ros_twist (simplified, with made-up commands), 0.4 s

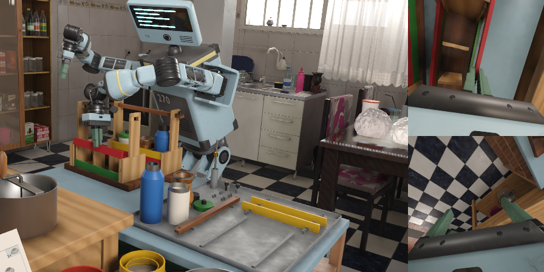R 491 -369 1136, 23 -8 -97, 33 94 0, 110. L 578 149 925, 10 29 -95, 96 22 16, 7. Base. Camera 1411 1678 1397, -66 -72 -23, -75 66 7

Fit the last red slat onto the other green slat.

right_twist: {linear: {x: 0.000, y: 0.000, z: 0.000}, angular: {x: 0.00, y: 0.00, z: 0.00}}
right_gripper: {position: 0.110}
left_twist: {linear: {x: -0.001, y: 0.001, z: -0.011}, angular: {x: -0.07, y: 0.27, z: 0.00}}
left_gripper: {position: 0.000}
cmd_vel: {linear: {x: 0.000, y: 0.000}, angular: {z: 0.000}}
